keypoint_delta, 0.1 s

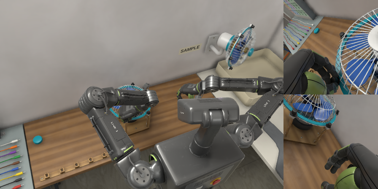R 290 1048 868, 0 100 0, -81 0 59, 24, tips 15 27 124, 24 66 125, 6 66 125, -10 40 66, -22 39 60. L -15 1071 756, -1 100 2, 100 1 -2, 0, tips 14 -38 124, 24 -58 124, 6 -47 121, -10 -43 56, -22 -42 51. Base. Camera 1222, 4 76 65, 100 -6 0

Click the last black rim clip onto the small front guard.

R499500502496501502503501496t501499500i500500500m500500500r500500500l500500500 L498498501503500495503500495t499500500i499500500m500498501r500500500l501500500 B500500500
